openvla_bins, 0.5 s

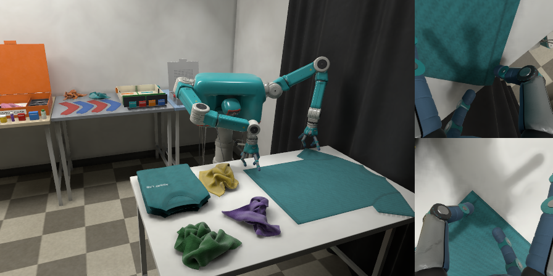R 235 142 1684, -3 92 38, 93 -12 35, 40, tips 0 -27 124, 96 0 109, 0 26 123, -96 0 109. L 645 45 1948, -4 92 39, -93 10 -35, 39, tips 0 26 123, 96 0 109, 0 -26 123, -96 0 109. Base. Camera 1615, 3 -92 -39

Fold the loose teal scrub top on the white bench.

127 144 135 128 128 128 81 128 128 128 128 128 128 128 128 128 128 128 128 130 145 136 128 128 128 81 128 128 128 128 128 128 128 128 128 128 128 128 128 128 128
